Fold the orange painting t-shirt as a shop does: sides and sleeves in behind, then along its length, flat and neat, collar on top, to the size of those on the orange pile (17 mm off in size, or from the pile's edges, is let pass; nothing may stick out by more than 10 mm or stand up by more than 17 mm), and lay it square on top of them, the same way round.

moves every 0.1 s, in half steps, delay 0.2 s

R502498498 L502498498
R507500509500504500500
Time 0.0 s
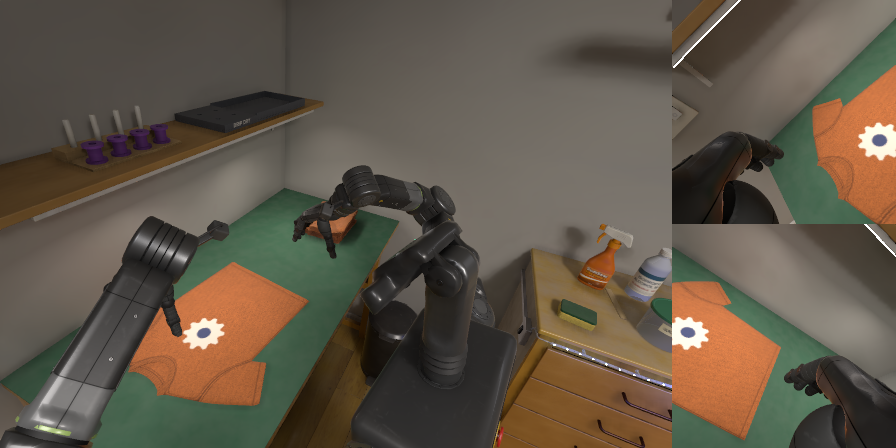C531 R498620426500600500417500556096t515488623i521606624m504606625r487607622l472604602e578602456 L432612355500600500583500444096t515512623i521394624m504394625r487393622l472396602e443597270

R512502526500510500500
R520504543500516500500
R525506554500518500500
R526506560500522500500
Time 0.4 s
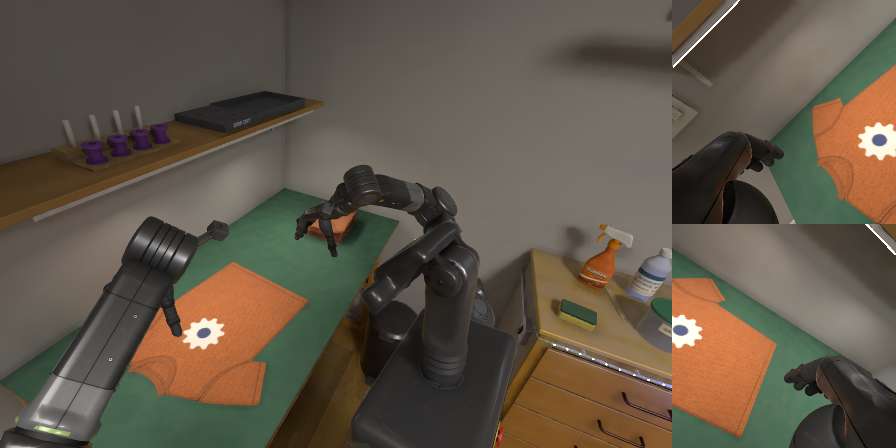C531 R500621431500600500421500561096t515488623i521606624m504606625r487607622l472604602e581603456 L432612355500600500583500444096t515512623i521394624m504394625r487393622l472396602e443597270

R529506567500524500500
R530508573502526500500
R534510577502528500500
R533510579500528500500
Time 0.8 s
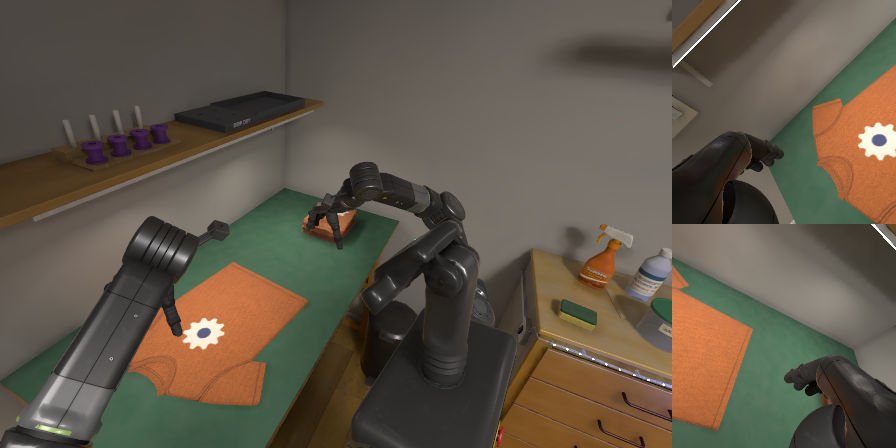C531 R505623445500600500431500573096t515488623i521606624m504606625r487607622l472604602e588607457 L433612355500600500583500444096t515512623i521394624m504394625r487393622l472396602e443597270

R535508580500530500500
R535508580502530500500
R535508580502528500500e529510496
R532508575500526500500e523508497
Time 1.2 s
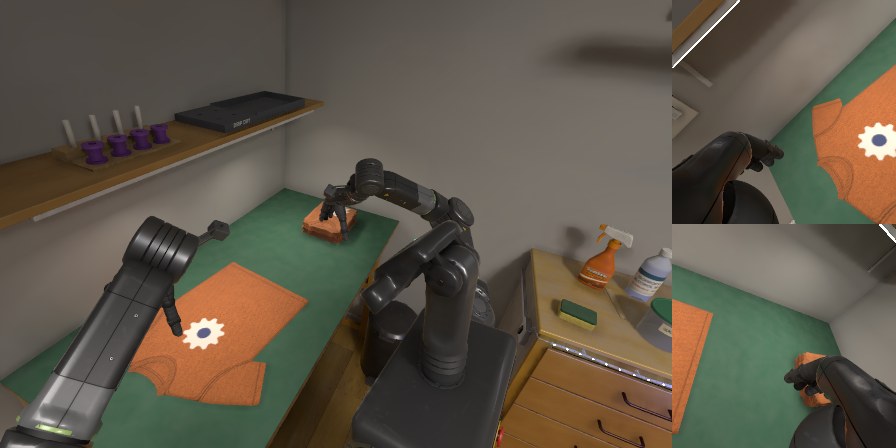C531 R512625462500600500448500586096t515488623i521606624m504606625r487607622l472604602e595611457 L433612355500600500583500444096t515512623i521394624m504394625r487393622l472396602e443597270

R530506573500526500500e521506497
R529508567502526500500
R526506560502524500500
R523506554502520500500
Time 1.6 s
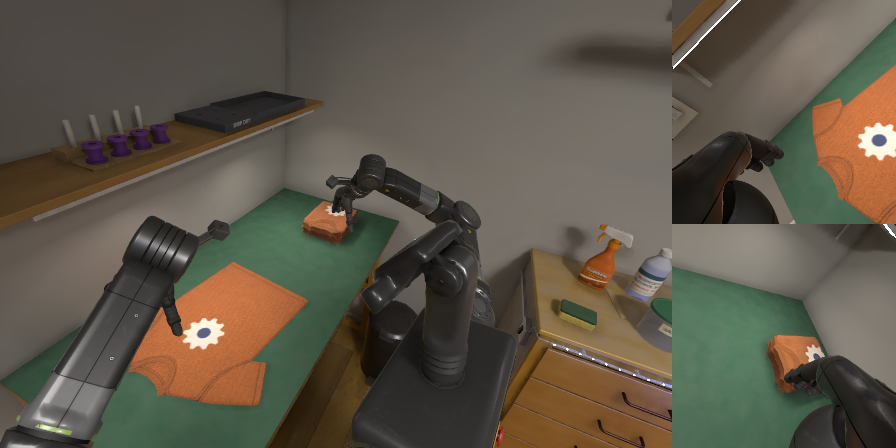C531 R519627477500600499465500594096t515488623i521606624m504606625r487607622l472604602e599612456 L433612355500600500583500444096t515512623i521394624m504394625r487393622l472396602e443597270

R522504547500516500500
R516502531500512498500
R506498513
R500496500
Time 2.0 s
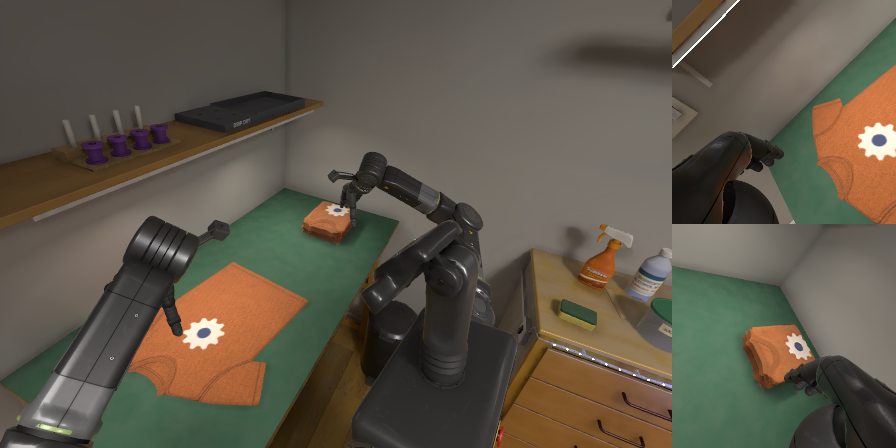C531 R523629487500600499477501597096t515488623i521606624m504606625r487607622l472604602e600613456 L433612355500600500583500444096t515512623i521394624m504394625r487393622l472396602e443597270

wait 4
R501496496
R501494494
hold
hold
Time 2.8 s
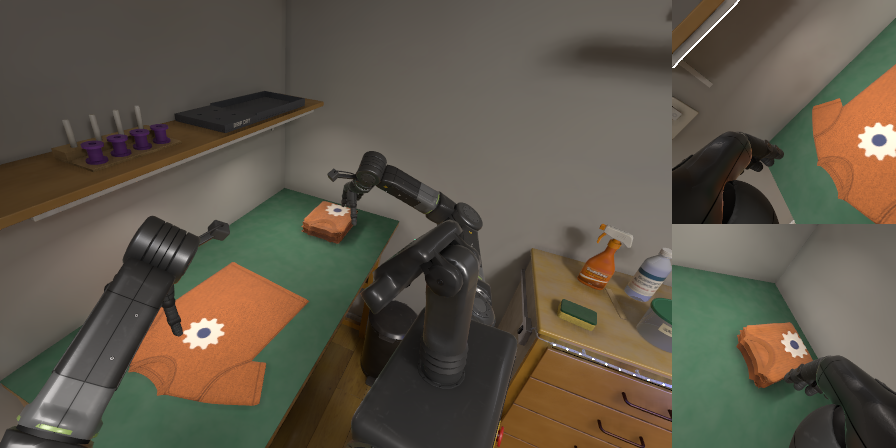C531 R523629488500600500477500597096t515488623i521606624m504606625r487607622l472604602e600613456 L433612355500600500583500444096t515512623i521394624m504394625r487393622l472396602e443597270

hold
R506502517500502500500
R513508540500504500500
R520512559500506502500
